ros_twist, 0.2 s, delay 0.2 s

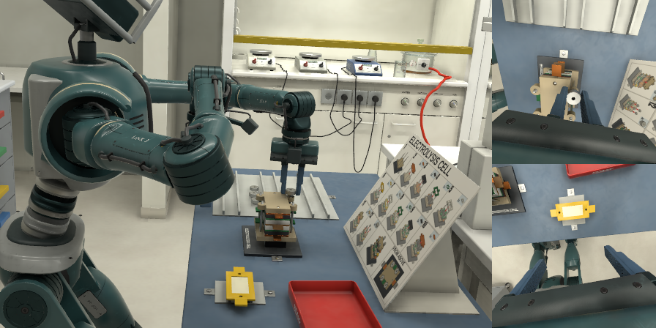R 255 -201 217, -1 0 -100, 0 -100 0, 110. L 499 60 127, -1 1 -100, 97 -26 -1, 25. Base. Camera 127 -1344 619, 17 94 -29, 98 -16 5

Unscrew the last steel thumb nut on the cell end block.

right_twist: {linear: {x: 0.000, y: 0.000, z: 0.000}, angular: {x: 0.00, y: 0.00, z: 0.00}}
right_gripper: {position: 0.110}
left_twist: {linear: {x: -0.004, y: -0.001, z: 0.000}, angular: {x: 0.01, y: 0.01, z: 2.12}}
left_gripper: {position: 0.000}
cmd_vel: {linear: {x: 0.000, y: 0.000}, angular: {z: 0.00}}
